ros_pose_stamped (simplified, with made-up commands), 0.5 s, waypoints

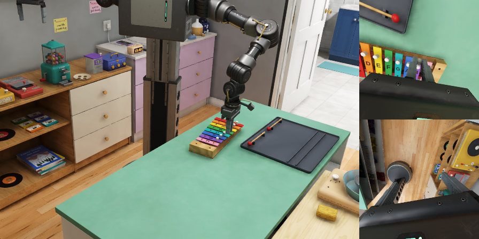R 350 -527 1286, 0 0 -100, 0 -100 0, 110. L 418 475 888, 0 0 -100, 96 -28 0, 13. Base. Camera 1978 585 1688, -88 -19 -44, -24 97 5
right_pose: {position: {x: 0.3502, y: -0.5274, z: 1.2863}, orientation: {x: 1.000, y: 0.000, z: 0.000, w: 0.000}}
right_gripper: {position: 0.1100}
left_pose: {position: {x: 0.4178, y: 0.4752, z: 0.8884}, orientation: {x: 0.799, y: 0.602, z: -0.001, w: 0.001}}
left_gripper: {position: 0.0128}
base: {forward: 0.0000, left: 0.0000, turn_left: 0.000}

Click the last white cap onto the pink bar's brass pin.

right_pose: {position: {x: 0.3501, y: -0.5276, z: 1.2861}, orientation: {x: 1.000, y: 0.000, z: 0.000, w: 0.000}}
left_pose: {position: {x: 0.4464, y: 0.4158, z: 0.8592}, orientation: {x: 0.799, y: 0.602, z: 0.002, w: -0.001}}
left_gripper: {position: 0.0000}
base: {forward: 0.0000, left: 0.0000, turn_left: -0.001}
